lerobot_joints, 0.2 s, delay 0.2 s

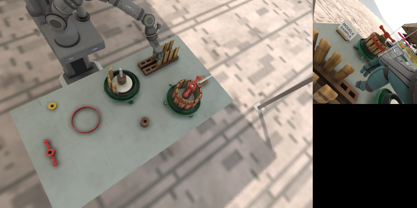R joints -57 38 -7 80 -37 44 76, 456 392 905, 0 0 -100, 100 0 0, 23, tips 13 22 105, 20 57 105, 5 57 106. Torso joints 507. Base. Camera 953 -88 1775, -25 32 -92, 56 82 13
{"j1.pos": -57.3, "j2.pos": 38.4, "j3.pos": -6.9, "j4.pos": 80.5, "j5.pos": -36.6, "j6.pos": 43.6, "j7.pos": 75.5, "grip.pos": 28, "thumb_x.pos": 12.9, "thumb_y.pos": 22.1, "thumb_z.pos": 104.9, "index_x.pos": 19.9, "index_y.pos": 57.3, "index_z.pos": 105.4, "middle_x.pos": 5.1, "middle_y.pos": 57.4, "middle_z.pos": 105.9, "t1.pos": 507.5, "forward.pos": 0.0, "left.pos": 0.0, "turn_left.pos": 0.0}

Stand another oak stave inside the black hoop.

{"j1.pos": -59.5, "j2.pos": 49.4, "j3.pos": -6.9, "j4.pos": 69.7, "j5.pos": -36.5, "j6.pos": 45.0, "j7.pos": 78.6, "grip.pos": 12, "thumb_x.pos": 12.9, "thumb_y.pos": 29.1, "thumb_z.pos": 104.9, "index_x.pos": 19.9, "index_y.pos": 52.3, "index_z.pos": 105.4, "middle_x.pos": 5.1, "middle_y.pos": 51.4, "middle_z.pos": 105.9, "t1.pos": 507.5, "forward.pos": 0.1, "left.pos": -0.1, "turn_left.pos": 0.0}
